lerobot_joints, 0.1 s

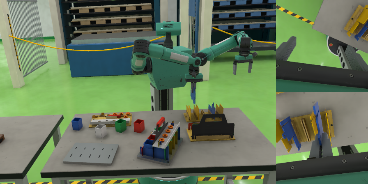R joints 120 11 -106 114 -66 70 111, 408 46 230, 0 0 -100, -27 -96 0, 3. L joints 14 110 2 125 115 -93 34, 377 438 311, 0 0 -100, 0 -100 0, 110. Torso joints 651. Base. Camera 1841 -678 815, -91 21 -34, 25 97 -5
{"right_j1.pos": 120.2, "right_j2.pos": 11.2, "right_j3.pos": -105.9, "right_j4.pos": 114.4, "right_j5.pos": -65.8, "right_j6.pos": 70.1, "right_j7.pos": 110.7, "right_grip.pos": 3, "left_j1.pos": 14.3, "left_j2.pos": 109.5, "left_j3.pos": 2.4, "left_j4.pos": 125.2, "left_j5.pos": 115.4, "left_j6.pos": -92.5, "left_j7.pos": 33.7, "left_grip.pos": 100, "t1.pos": 650.7, "forward.pos": 0.0, "left.pos": 0.0, "turn_left.pos": 0.0}

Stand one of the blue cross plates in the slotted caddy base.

{"right_j1.pos": 121.6, "right_j2.pos": 18.7, "right_j3.pos": -107.8, "right_j4.pos": 118.3, "right_j5.pos": -65.7, "right_j6.pos": 71.3, "right_j7.pos": 107.2, "right_grip.pos": 0, "left_j1.pos": 14.4, "left_j2.pos": 109.5, "left_j3.pos": 2.3, "left_j4.pos": 125.2, "left_j5.pos": 115.4, "left_j6.pos": -92.6, "left_j7.pos": 33.6, "left_grip.pos": 100, "t1.pos": 650.1, "forward.pos": 0.0, "left.pos": 0.0, "turn_left.pos": 0.0}
